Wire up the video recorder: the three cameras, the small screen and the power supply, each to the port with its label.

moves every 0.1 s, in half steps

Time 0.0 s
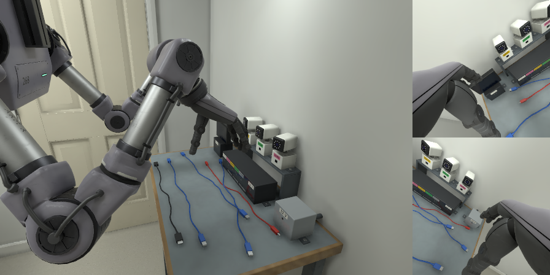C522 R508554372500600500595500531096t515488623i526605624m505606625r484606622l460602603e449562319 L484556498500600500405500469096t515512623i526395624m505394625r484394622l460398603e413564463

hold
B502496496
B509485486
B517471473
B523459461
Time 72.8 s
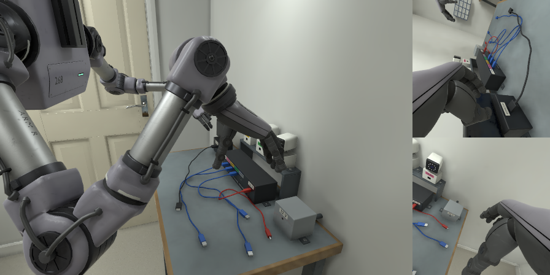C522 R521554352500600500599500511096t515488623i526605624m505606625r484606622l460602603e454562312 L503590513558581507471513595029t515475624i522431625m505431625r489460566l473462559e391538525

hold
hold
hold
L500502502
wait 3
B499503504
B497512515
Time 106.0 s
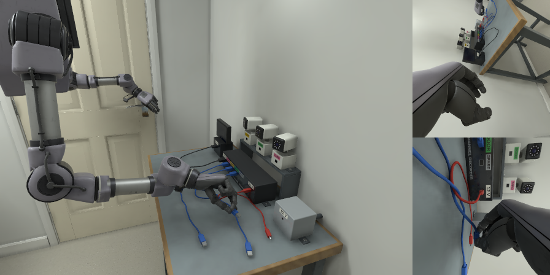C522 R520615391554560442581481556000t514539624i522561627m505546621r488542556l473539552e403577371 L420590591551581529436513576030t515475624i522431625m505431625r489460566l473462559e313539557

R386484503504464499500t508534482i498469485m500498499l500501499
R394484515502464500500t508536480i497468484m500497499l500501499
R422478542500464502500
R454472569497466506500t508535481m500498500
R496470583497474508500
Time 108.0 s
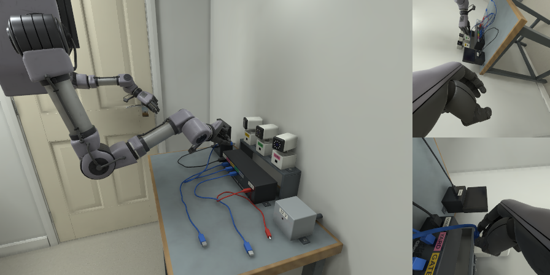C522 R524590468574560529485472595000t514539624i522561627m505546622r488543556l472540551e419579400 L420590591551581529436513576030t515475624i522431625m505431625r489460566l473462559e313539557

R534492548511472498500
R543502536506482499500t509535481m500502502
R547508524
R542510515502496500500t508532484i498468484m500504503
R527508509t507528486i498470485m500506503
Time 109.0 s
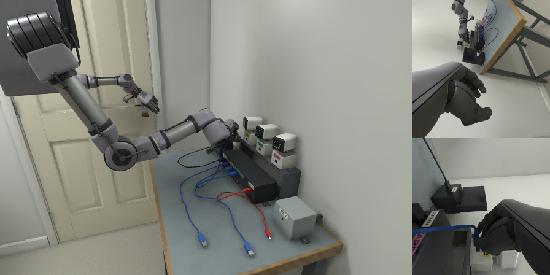C522 R535591476571558541474468591003t515538624i522561627m505551625r488543556l472540551e435573403 L420590591551581529436513576030t515475624i522431625m505431625r489460566l473462559e313539557

R502500498501502496500
R505502497503504492500
R507504497504504489500
R506504499504504489500
R508502499504502490500
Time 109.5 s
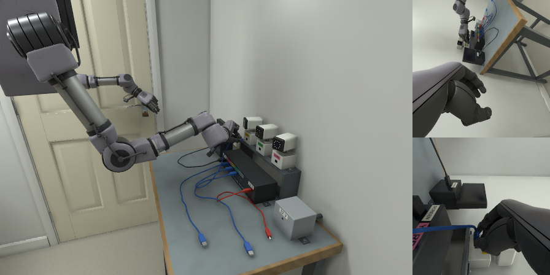C522 R537591476576551540474468591003t515538624i522560627m505551625r488543556l472540551e434574402 L420590591551581529436513576030t515475624i522431625m505431625r489460566l473462559e313539557

R510502502
R510500502
R508500503500500498500
R506500501
R505498497
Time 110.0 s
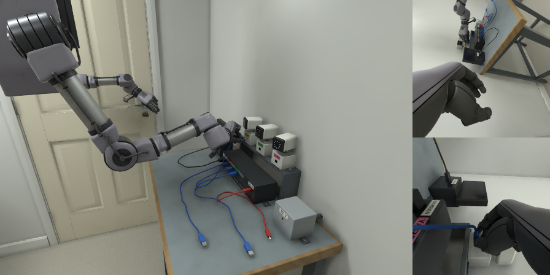C522 R539592476577549540473468591003t515538624i522560627m505551625r488543556l472540551e436573402 L420590591551581529436513576030t515475624i522431625m505431625r489460566l473462559e313539557

R502498500
R499500506
R501502506
R504500503
R504498499
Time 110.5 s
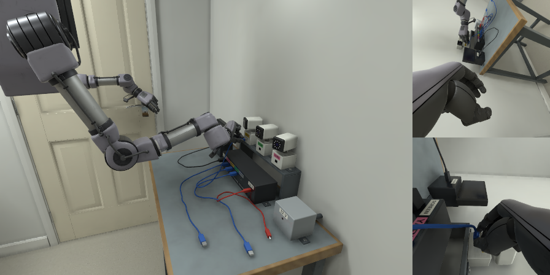C522 R539592477577549540473468591002t515538624i522560627m505550624r488543556l472540551e436573403 L420590591551581529436513576030t515475624i522431625m505431625r489460566l473462559e313539557

hold
Rt507529486i498470486m500499500
R502500500t506526489i498472488m500500501
hold
R504500501498500500500t507527487i498471486
R506498503496502501500t507531485i498470485m500498499
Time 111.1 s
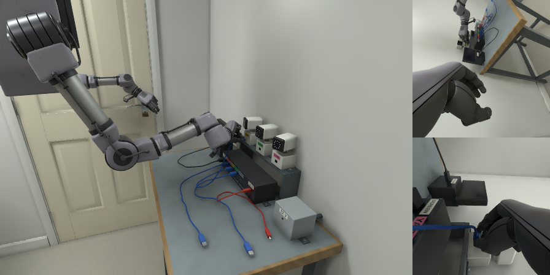C522 R539591476577549540473468591002t515538624i522560627m505550625r488543556l472540551e436573403 L420590591551581529436513576030t515475624i522431625m505431625r489460566l473462559e313539557

R507496505494502501500t508534482i497468484m500496498
R509498506t508536481i497467483
R509502506
R510504504
R512502502
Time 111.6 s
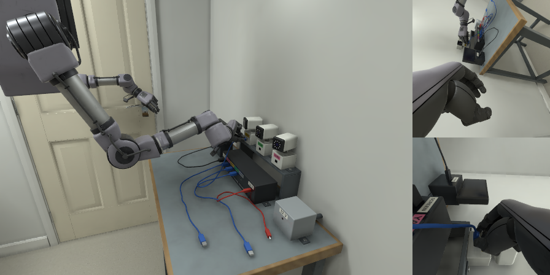C522 R540591477577551538474470592001t515538624i522560627m505548624r488543556l472540551e437572405 L420590591551581529436513576030t515475624i522431625m505431625r489460566l473462559e313539557

R514498500
R514496502i497468483m500499500
R515496505
R517496505
R517498505i497466482
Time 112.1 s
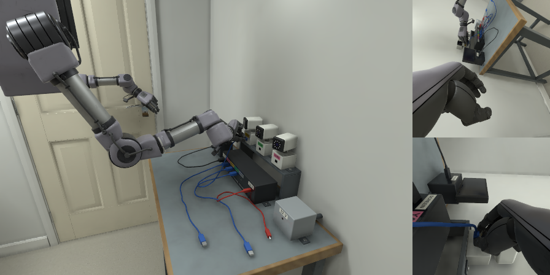C522 R542591477577551538474470592001t515539624i522561627m505548624r488543556l472540551e439572405 L420591591551581529436513576030t515475624i522431625m505431625r489460566l473462559e313539557

R515500505
hold
R513498504i497467483
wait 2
R510500504
R502502502
R498502502
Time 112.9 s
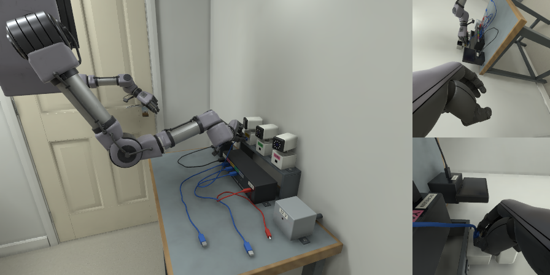C522 R542591477577551538474470592001t515538624i522561627m505548624r488543556l472540551e439572405 L420590591551581529436513576030t515475624i522431625m505431625r489460566l473462559e313539557

R496502499t506533483
Rt503517494i499484494m500499500
R500502502t501500500i500501500m500500499
R502502502t501500500m500501500
Rt501500500
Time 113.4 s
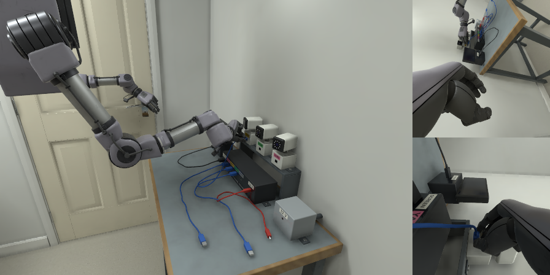C522 R542591477577551538474470592003t515537625i522562627m505548624r488543556l472540551e438572405 L420590591551581529436513576030t515475624i522431625m505431625r489460566l473462559e313539557

R494492497t500500499i500500499m500502501
R482478489t500499500i500501500m500503501
R459468477t500496499i500504499m500507500r500499501l500500501
R433466464t500492500i501505499m500513501r500498505l500499504
R428476445501510504500t500490500i501506499m500515501r500499505l500499504
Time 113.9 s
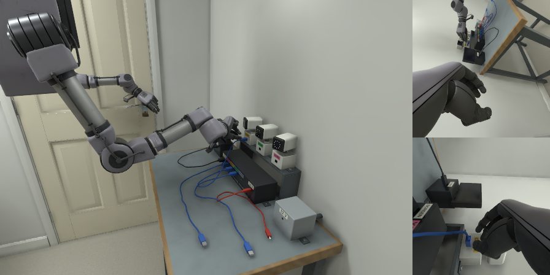C522 R536587474577551538474471592011t515534624i522565626m505554624r488543556l472540551e431575401 L420590591551581529436513576030t515475624i522431625m505431625r489460566l473462559e313539557

R448492426500522510500i500503500m500511501r500499505l500499505
R472504416500530512500t500497500m500506500r500499505l500499504
R490512413502534514500i500499500r500499504l500499504
R500520415501536516500m500501500r500499503l500499503
R506520418499536516500r500499502
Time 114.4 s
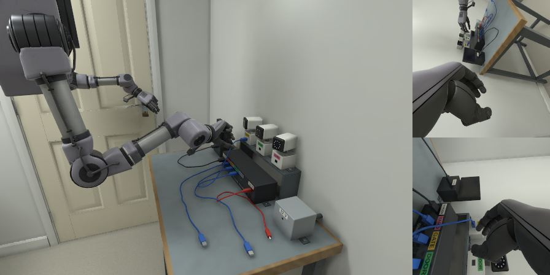C522 R526587452578560519501468595027t515525624i522568626m505568625r489541565l473538559e417579388 L420590591551581529436513576030t515475624i522431625m505431625r489460566l473462559e313539557

R506520416499538516500
R506520416500538514500
R506522416498538512500
R504522416496540511500
R504524414494540509500
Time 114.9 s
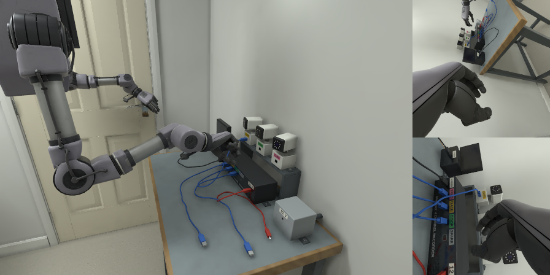C522 R527593429572569493536471589027t515526624i522568626m505568625r489540566l473538560e412578379 L420590591551581529436513576030t515475624i522431625m505431625r489460566l473462559e313539557

R506522414495542507500
R506522416493540505500
R506522418493540503500
R505524420492540501500
R507524420490540500500
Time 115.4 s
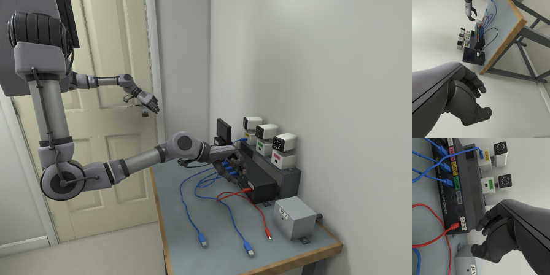C522 R528598406561571466566477572027t515526624i522568626m505568625r489540566l473538560e410577372 L420590591551581529436513576030t515475624i522431625m505431625r489460566l473462559e313539557

R507524422490540500500
R507522424488540498500
R505522424488540498500
R507522424488540498500
R507522424488538498500
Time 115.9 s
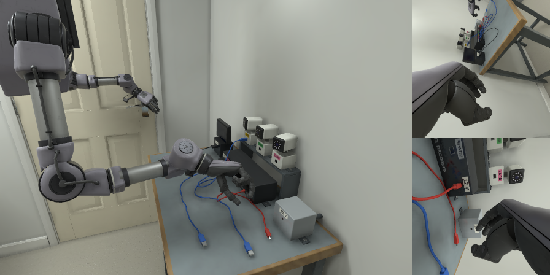C522 R529603385546567441587482546027t515526624i522568626m505568625r489540566l473538560e413575369 L420590591551581529436513576030t515475624i522431625m505431625r489460566l473462559e313539557

R507522424489540496500
R506524430489538496500
R507528432490534498500
R506532450492524499500
R503536472496514499500
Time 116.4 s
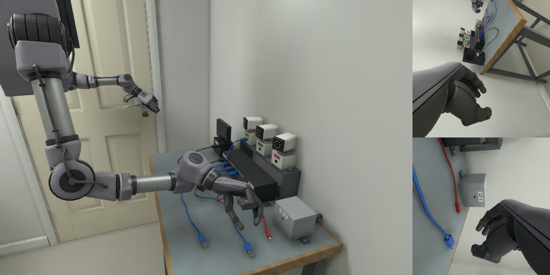C522 R530610367527560424596482520027t515526624i522568626m505568625r489540566l473538560e419574369 L420590591551581529436513576030t515475624i522431625m505431625r489460566l473462559e313539557

R499530494
hold
hold
hold
R500504500
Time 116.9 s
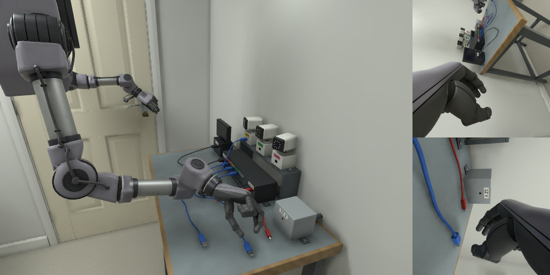C522 R530613366525559424597482518027t515526624i522568626m505568625r489540566l473538560e420575370 L420590591551581529436513576030t515475624i522431625m505431625r489460566l473462559e313539557

R498522500
R498540500
R498544500
R498536500
R500526500
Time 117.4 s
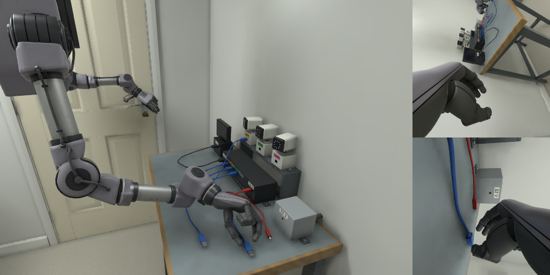C522 R529622366525559423597482518027t515526624i522568626m505568625r489540566l473538560e420575372 L420590591551581529436513576030t515475624i522431625m505431625r489460566l473462559e313539557

R500520500t500501500i500497499m500499500
R500512500t500504500i499494499m500495500
R500506500t500504500
Rt500504500i500496500m500495500
Rt501504500i500497500m500495500
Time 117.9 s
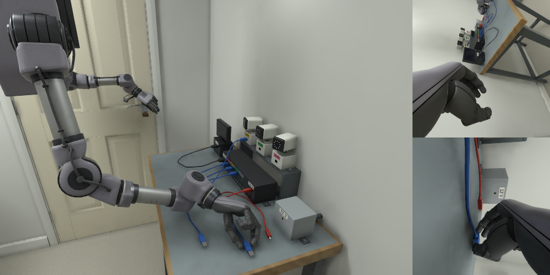C522 R529625366525559424597482518020t514528624i522563625m505563625r489540566l473538560e421575373 L420590591551581529436513576030t515475624i522431625m505431625r489460566l473462559e313539557

Rt501504500i500497500m500495500
Rt501504500i500496500m500495500
Rt501504500i500496500m500495500
Rt500504500i500495500m500495500
Rt500501500i500499500m500499500
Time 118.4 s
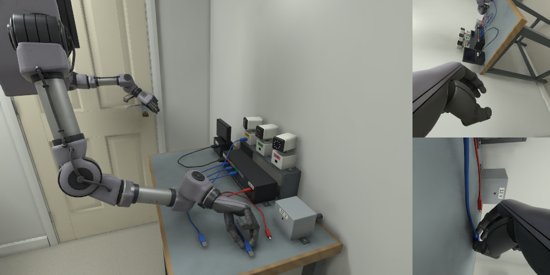C522 R529624366525559424597482518010t515533625i522559626m505556626r489540566l473538560e421575373 L420590591551581529436513576030t515475624i522431625m505431625r489460566l473462559e313539557

Rt502515495i499493497m500493496r500500499l500500499
Rt504529487i499486494m500487492r500500497l500500497
Rt505537481i498481492m500482489
Ri498479490m500487492r500500497l500500497
R500500500i498475489m500496499r500500497l500500498
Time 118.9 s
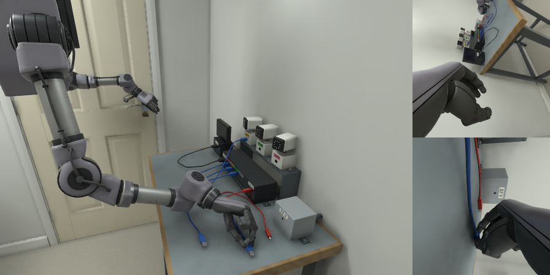C522 R529624366525559423597482518000t513539623i522561626m505546619r489540563l473538556e420575373 L420590591551581529436513576030t515475624i522431625m505431625r489460566l473462559e313539557

Rt507532484m500492496l500500498
R500496500r500500497l500500498
R500474502
R493450503500496500500t506529486i498475490m500493497r500501497l500501498
R470438507500484500500t505522491i498478492m500496499l500501498
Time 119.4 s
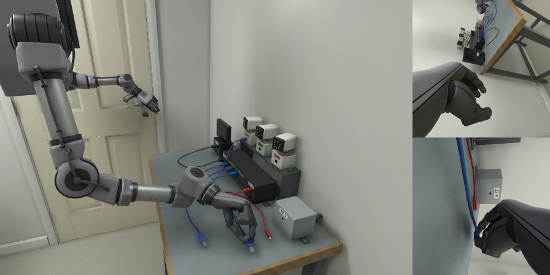C522 R529619366526560424597482519000t514539623i522561626m505545620r489540558l473538553e419575371 L420590591551581529436513576030t515475624i522431625m505431625r489460566l473462559e313539557

R443448513502472500500r500501498l500501498
R426462518502462498500t505525490i498478491m500496498r500501499
R426474518503460496500t506529486i498477490m500495496r500501499l500501499
R429478523504460499500t507533484i498475489m500493495r500501499
R437478524506460499500t507534482i498474488m500492495r500501499l500501499
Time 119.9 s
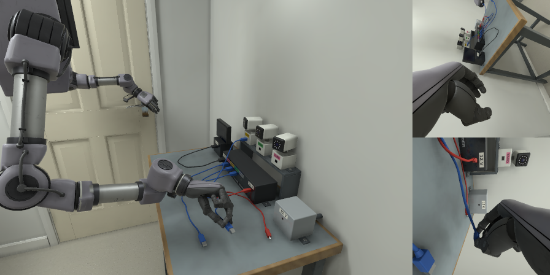C522 R512610371548561437586481547000t514538624i522560626m505544620r488542556l472540551e399569352 L420590591551581529436513576030t515475624i522431625m505431625r489460566l473462559e313539557

R452476532506460501500t507535482i498473488m500491495
R463476536506460503500r500501500
R482474546510460504500
R500472551509462506500i498471487m500491494
R516470560511462508500
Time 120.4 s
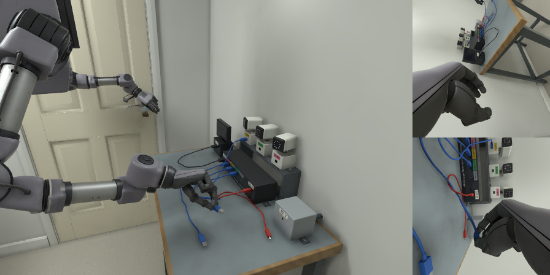C522 R506603383565566461565479573000t514538624i522561627m505544621r488543556l472540550e395558338 L420590591551581529436513576030t515475624i522431625m505431625r489460566l473462559e313539557

R529470566511462510500t506528487i498475489m500494496
R543468570511462510500t506527489i498476490m500495497
R550468575511464510500t507530486i498474489m500493496
R551470580511462508500t507534483i498472488m500492495
R550472586509460506500t508536481i498471487m500491494
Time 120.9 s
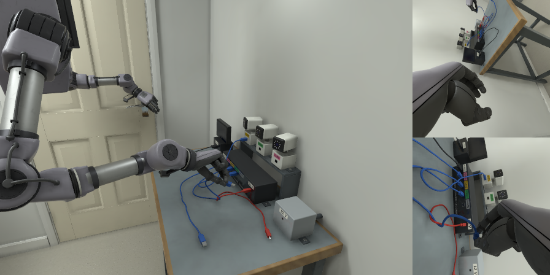C522 R517595403567573490540475588000t514538624i522560627m505543621r488543556l472540550e408562342 L420590591551581529436513576030t515475624i522431625m505431625r489460566l473462559e313539557

R547476585508460501500m500490494
R542480586507462497500i498470486
R540484588505460493500
R534490587506462489500
R529494582505464485500
